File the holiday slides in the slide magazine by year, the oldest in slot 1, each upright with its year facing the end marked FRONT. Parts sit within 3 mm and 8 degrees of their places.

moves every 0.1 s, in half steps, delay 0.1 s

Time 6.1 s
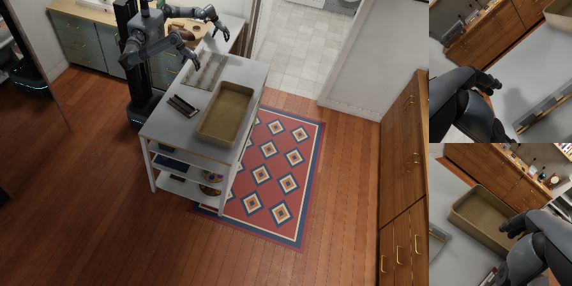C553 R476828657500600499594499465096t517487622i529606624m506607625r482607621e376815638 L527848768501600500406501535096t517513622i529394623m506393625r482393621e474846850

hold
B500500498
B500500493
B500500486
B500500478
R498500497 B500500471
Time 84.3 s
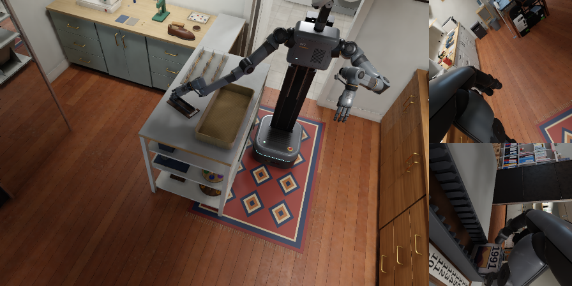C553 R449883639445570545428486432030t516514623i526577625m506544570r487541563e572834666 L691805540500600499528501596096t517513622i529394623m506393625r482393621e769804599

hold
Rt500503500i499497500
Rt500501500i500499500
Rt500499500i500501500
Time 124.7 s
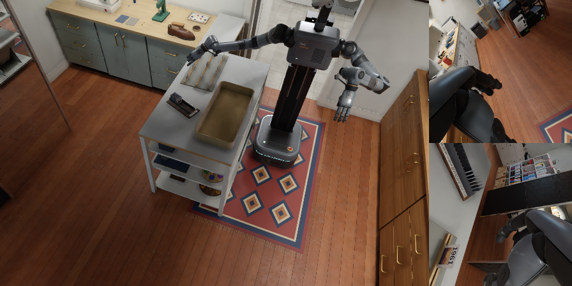C553 R474857703447581527442489419035t517511624i527581625m506544575r487540567e594834739 L691805540500600499528501596096t517513622i529394623m506393625r482393621e769804599

R525502604500492500500
R525502604500492498500
R523502604500492498500e530472533
R523502604500490500500e526490515
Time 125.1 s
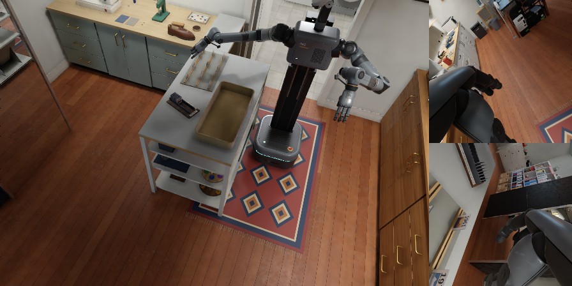C553 R479857725446581523448489415035t517511624i527581625m506544575r487540567e603825750 L691805540500600499528501596096t517513622i529394623m506393625r482393621e769804599

R525504602500490500500e521492512
R525502602500490498500e510498503
R525504604500490498500e502498502
R525508602500488498500
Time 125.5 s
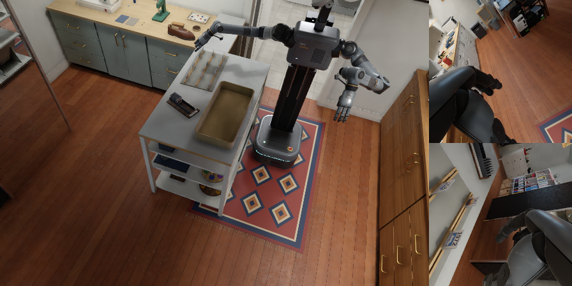C553 R484857747444581519454489412035t517511624i527581625m506544575r487540567e608824753 L691805540500600499528501596096t517513622i529394623m506393625r482393621e769804599

R523516602500486500500
R522530598
R521546590
R518564579502500498500
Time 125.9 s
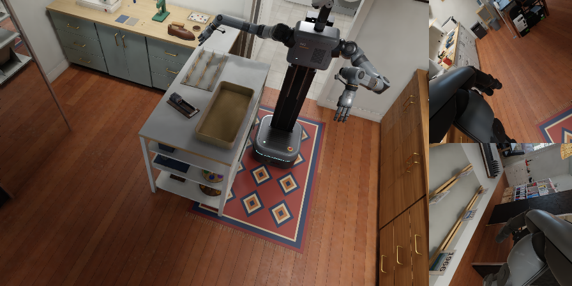C553 R489860769443581514461489409035t517511624i527581625m506544575r487540567e605822754 L691805540500600499528501596096t517513622i529394623m506393625r482393621e769804599

R515574567
R511568547
R507554529
R503530514
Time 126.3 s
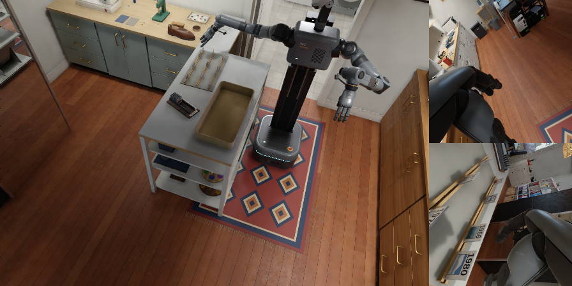C553 R492874783443581514462489408035t517511624i527581625m506544575r487540567e597821751 L691805540500600499528501596096t517513622i529394623m506393625r482393621e769804599

hold
R500502502
hold
hold
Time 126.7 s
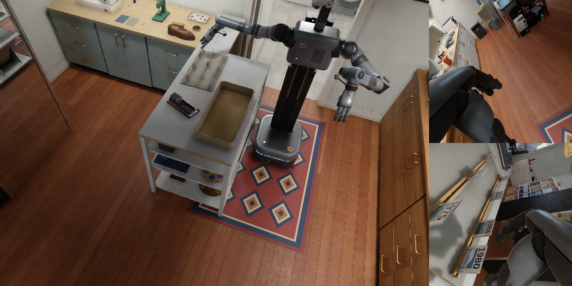C553 R493878785444581515461490408035t517511624i527581625m506544575r487540567e595820750 L691805540500600499528501596096t517513622i529394623m506393625r482393621e769804599

R498514502
R500524502
R500526500
R500524502
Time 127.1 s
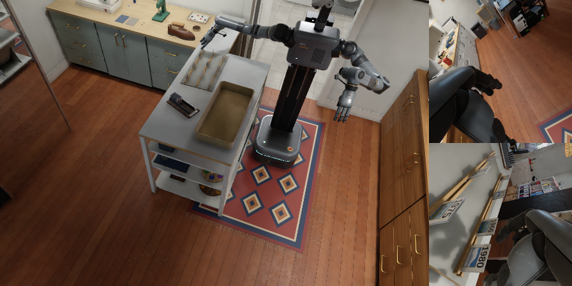C553 R493880785444581515461490408035t517511624i527581625m506544575r487540567e593820749 L691805540500600499528501596096t517513622i529394623m506393625r482393621e769804599

R500522502
R500520500
R500514500
hold
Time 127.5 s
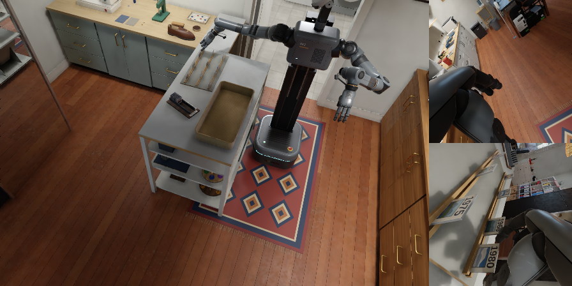C553 R493884785444581515461490408035t517511624i527581625m506544575r487540567e590820748 L691805540500600499528501596096t517513622i529394623m506393625r482393621e769804599

hold
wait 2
R498502502
R498502504
R498502502
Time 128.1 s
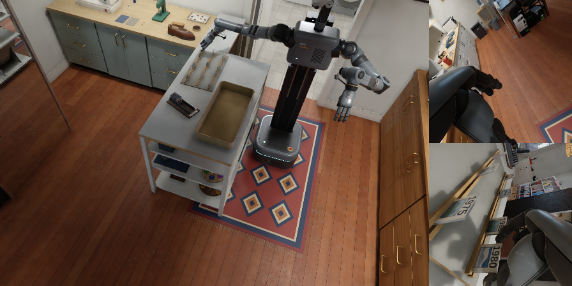C553 R493885785444581515461490408035t517511624i527581625m506544575r487540567e590820748 L691805540500600499528501596096t517513622i529394623m506393625r482393621e769804599

hold
hold
hold
Rt500505500i500495500
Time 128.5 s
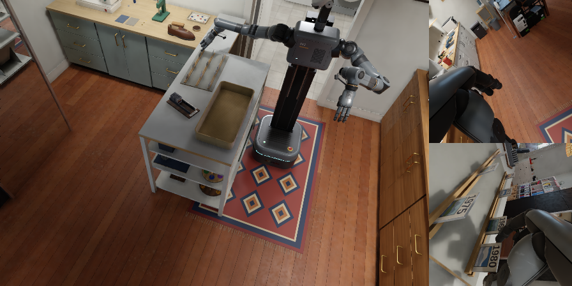C553 R493885785444581515461490408035t517511624i527581625m506544575r487540567e589819747 L691805540500600499528501596096t517513622i529394623m506393625r482393621e769804599

hold
Ri500495500
Rt500499500i500499500
Rt500502500i500497500m500500499r500500499
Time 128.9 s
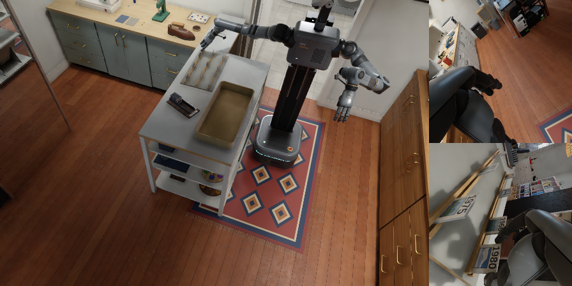C553 R493885785444581515461490408031t517513624i526577625m506544575r487540567e589819747 L691805540500600499528501596096t517513622i529394623m506393625r482393621e769804599

Rm500500497r500500497
R498494502t501504500
R498478502i500497500m500500497r500500497
R490458501
R478442502t500504500m500500498r500501499
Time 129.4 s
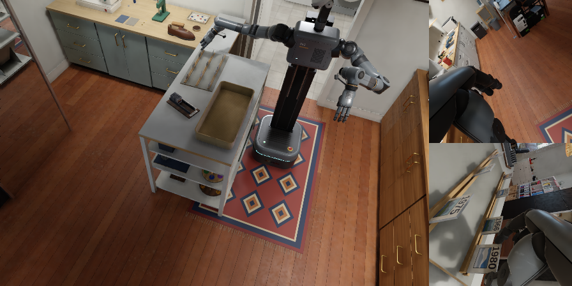C553 R492881786444581515461490408030t517514624i526577625m506544571r487540563e590819748 L691805540500600499528501596096t517513622i529394623m506393625r482393621e769804599

R468440485
R463448454502504500500
R466466423502506500500
R474484404502508500500e547526507
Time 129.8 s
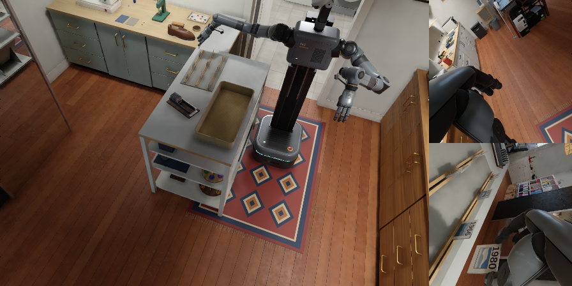C553 R485869779444581517459491409029t516514624i526577625m506544570r487541563e593818750 L691805541500600499528501596096t517513622i529394623m506393625r482393621e769804599

R479496396502508500500e540524502
R481498391502508500500
R479500392502508500500
R479500394502506500500
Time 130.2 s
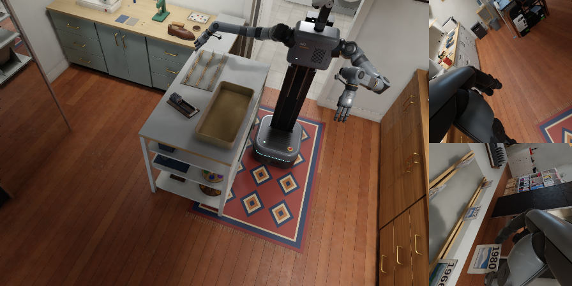C553 R481867757446581522454493412029t516515624i526577625m506544570r487541563e601824750 L691805540500600499528501596096t517513622i529394623m506393625r482393621e769804599

R481500393500506498500
R481500391502508498500
R481500391502508500500
R479498394502508500500
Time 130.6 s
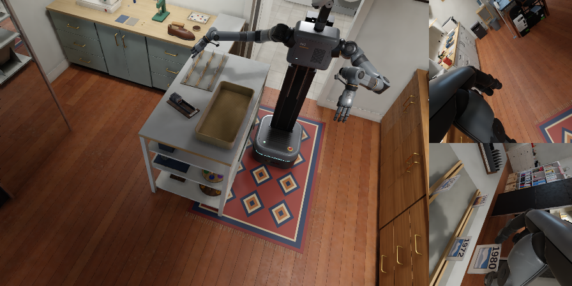C553 R477867734448582526449495414029t516515624i526577625m506544570r487541563e601828747 L691805540500600499528501596096t517513622i529394623m506393625r482393621e769804599

R479498396502508500500e471532457
R479500394502508500500e467534449
R481502393502508498500e464530445
R481500393504508498500
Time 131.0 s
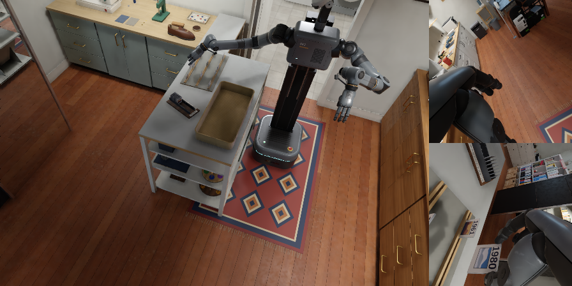C553 R473866711451582530444496417029t516515624i526577625m506544570r487541563e595835738 L691805540500600499528501596096t517513622i529394623m506393625r482393621e769804599

R481500393504508500500
R481500395502508500500
R481500395502508498500
R479498394502508500500
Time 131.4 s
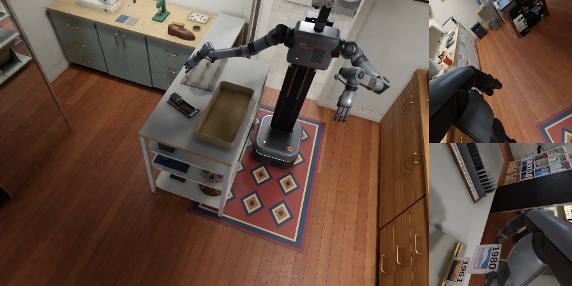C553 R469866688454582534439498421029t516515624i526577625m506544570r487541563e587840725 L691805540500600499528501596096t517513622i529394623m506393625r482393621e769804599

R481500393504508500500
R481500393504508500500
R481500393502508500500
R481498393502508498500
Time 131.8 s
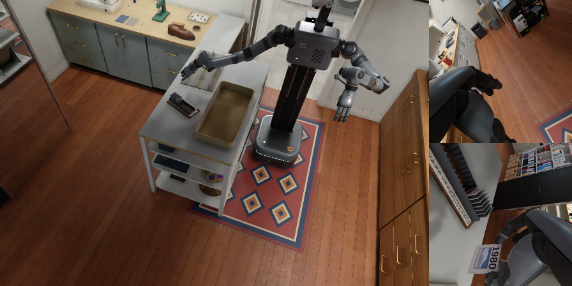C553 R464865666457581539434501425029t516515624i526577625m506544570r487541563e578841709 L691805540500600499528501596096t517513622i529394623m506393625r482393621e769804599

R481498393502508498500
R481498393502508500500
R482502399502506500500
R485506409502506500500
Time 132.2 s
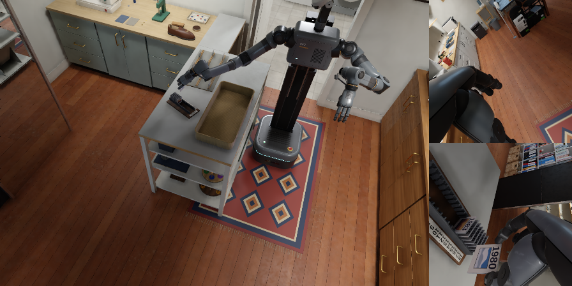C553 R460865643460581543429503430029t516515624i526577625m506544570r487541563e570837690 L691805540500600499528501596096t517513622i529394623m506393625r482393621e769804599

R489516429502506500500
R491526453500502500500
R495526474
R499516490
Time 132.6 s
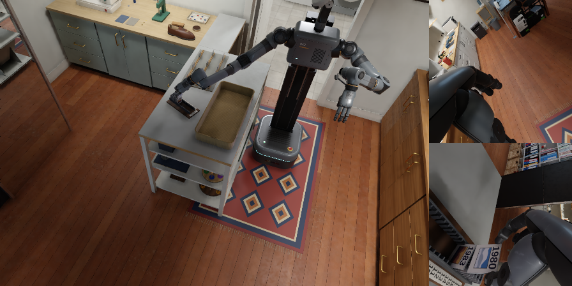C553 R458868629462581545427504432029t516515624i526577625m506544570r487541563e567831674 L691805540500600499528501596096t517513622i529394623m506393625r482393621e769804599

R500506498
hold
hold
R502516502498502502500
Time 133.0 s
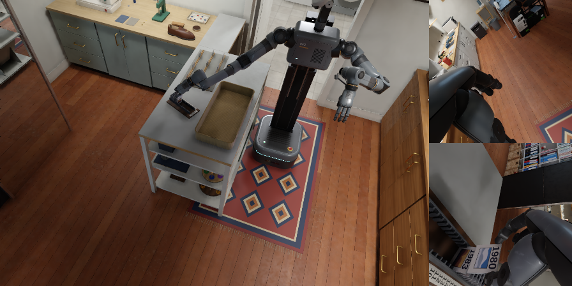C553 R458869629462581545427504432029t516515624i526577625m506544570r487541563e567831673 L691805540500600499528501596096t517513622i529394623m506393625r482393621e769804599

R502528502498502504500
R502534502
R500530502500500502500
R500526502
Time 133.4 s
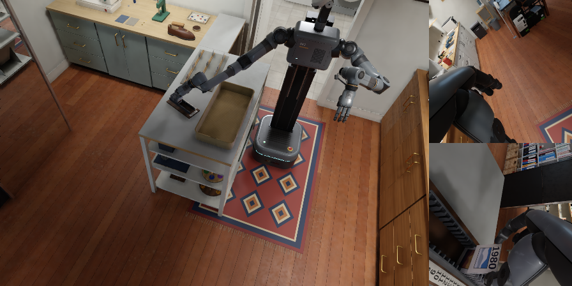C553 R458874629461581545427502432029t516515624i526577625m506544570r487541563e568832673 L691805540500600499528501596096t517513622i529394623m506393625r482393621e769804599

R500518500
R500512498498500502500
R500506498496500502500
R502506502493500507500
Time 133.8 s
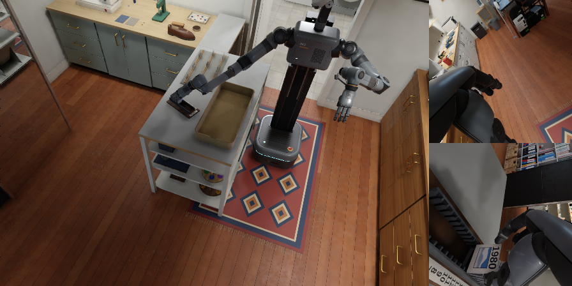C553 R458878629460580544426501432029t516515624i526577625m506544570r487541563e568832673 L691805540500600499528501596096t517513622i529394623m506393625r482393621e769804599

R502508504489500509500t502503499i500496499
R505514508489500509500
R505514508491500509500
R504520504493500507500
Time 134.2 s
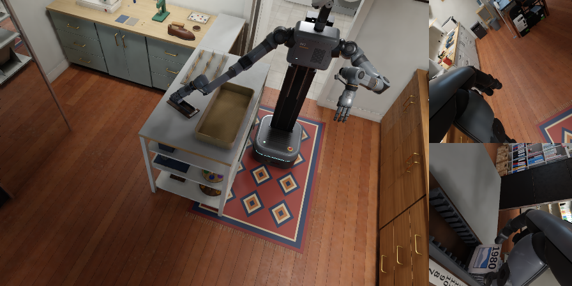C553 R458879630455581538427491432030t518514623i526576625m506544570r487541563e570836677 L691805540500600499528501596096t517513622i529394623m506393625r482393621e769804599

R502522502
R500520502
R500514500
R500508500t500504500
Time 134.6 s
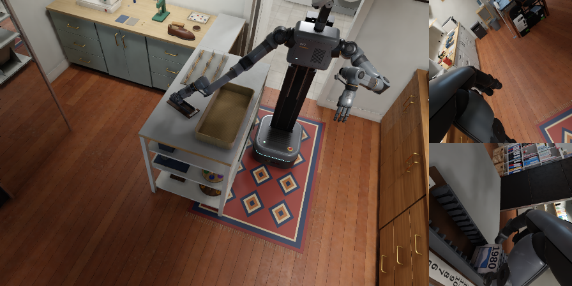C553 R459883630453581536427488433030t518514623i526577625m506544570r487541563e572838678 L691805540500600499528501596096t517513622i529394623m506393625r482393621e769804599

hold
hold
hold
hold
hold
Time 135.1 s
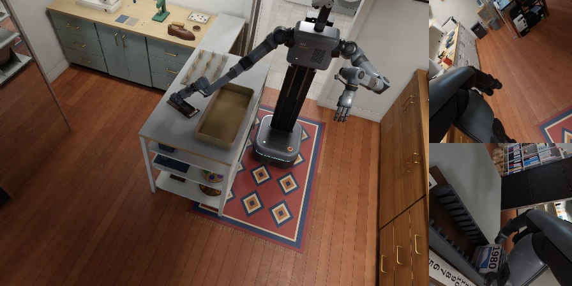C553 R459883630453581536427488433029t517514623i526577625m506544570r487541563e572838678 L691805540500600499528501596096t517513622i529394623m506393625r482393621e769804599

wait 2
Rt500502500i500498500
Rt500499500i500499500
Ri500501500
Rt500498500i500502500
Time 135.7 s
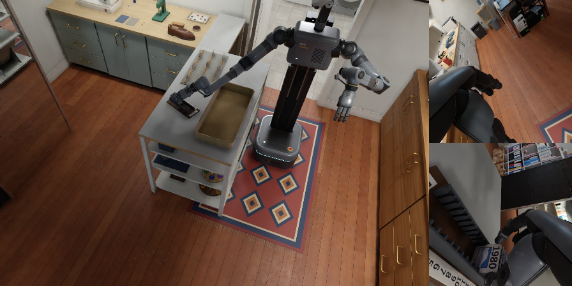C553 R459883630454581536427488433030t517514623i526577625m506544570r487541563e572838678 L691805540500600499528501596096t517513622i529394623m506393625r482393621e769804599

Rt500498500i500503500
Rt500497500
R500502498t500498500i500502500m500500501r500500501
Rt500499500m500500503r500499502
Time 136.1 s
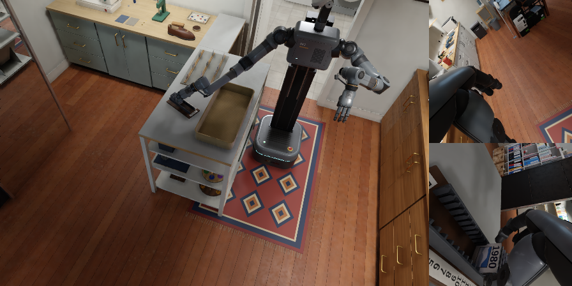C553 R459883630454581536427488433034t517512623i527580625m506544570r487541563e572838678 L691805540500600499528501596096t517513622i529394623m506393625r482393621e769804599

R502494500i500501500m500500504r500499503
R502478504
R507458511m500500502r500500502
R515440525
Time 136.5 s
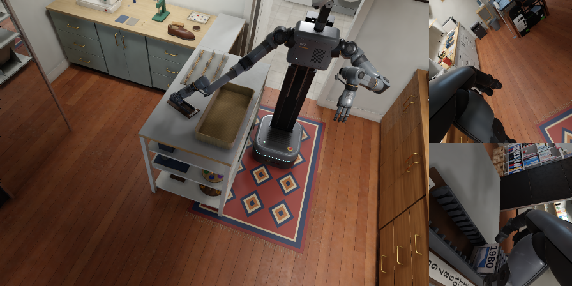C553 R459881630454581536427488433035t517511623i527581625m506544573r487540565e572838679 L691805540500600499528501596096t517513622i529394623m506393625r482393621e769804599

R526432540m500500501
R536432555
R543440566500498500500
R548450575500494500500
